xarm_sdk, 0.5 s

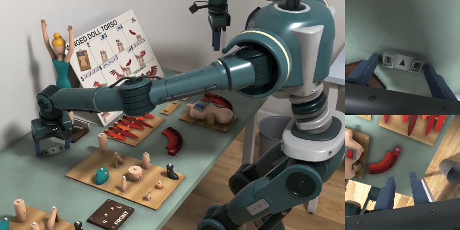R 334 -188 198, 0 0 -100, 53 -85 0, 27. L 611 406 16, 22 -14 -97, 55 83 0, 84. Base. Camera -338 1396 909, 41 -76 -50, -88 -47 1
right.set_servo_cartesian([334.2, -187.9, 198.1, 179.9, 0.3, 32.2])
right.set_gripper_position(211)
left.set_servo_cartesian([611.3, 406.0, 16.1, 179.9, 15.2, 146.5])
left.set_gripper_position(651)
base.move(0.0, 0.0, 0.0)

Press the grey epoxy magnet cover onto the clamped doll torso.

left.set_servo_cartesian([611.3, 405.6, 16.0, 179.9, 15.1, 146.5])
left.set_gripper_position(589)
base.move(-0.2, 0.2, 0.0)
